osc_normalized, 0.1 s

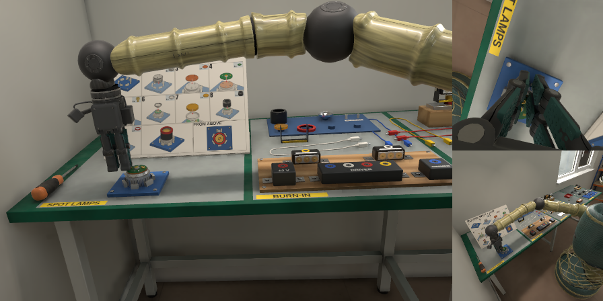R 850 271 65, -1 0 -100, 86 -51 -1, 8. Base. Camera 62 479 367, 79 -51 -35, -56 -82 -7

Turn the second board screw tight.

[0.017, -0.023, -0.001, -0.005, 0.001, -0.325, 0.90, 0.000, 0.000, 0.000]
